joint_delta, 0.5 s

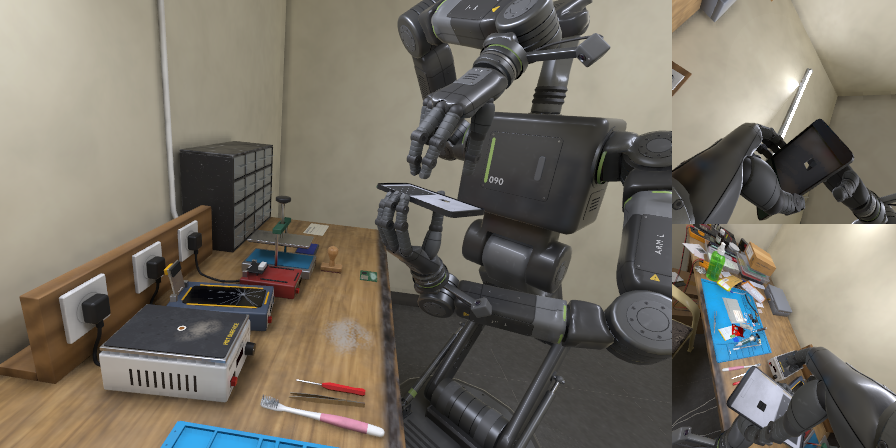R joints 140 -3 -115 84 102 -76 83, 474 68 375, -1 -13 -99, 100 -10 0, 90, tips 15 -5 125, 23 99 125, 6 99 125, -10 40 66, -21 39 60. L joints 44 18 -77 89 76 76 114, 467 29 315, 0 -4 100, -99 10 0, 70, tips 15 -3 125, 21 -88 126, 4 -88 126, -12 -87 122, -28 -84 109. Torso joints 280. Camera 905 341 431, -62 -72 -31, -78 62 9

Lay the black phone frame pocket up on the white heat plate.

R467504521512462481528501t500500500i500500500m500500500l500500499 L499500499498499501502485t501465496i500520499m500512499r500504500l500499500 T501
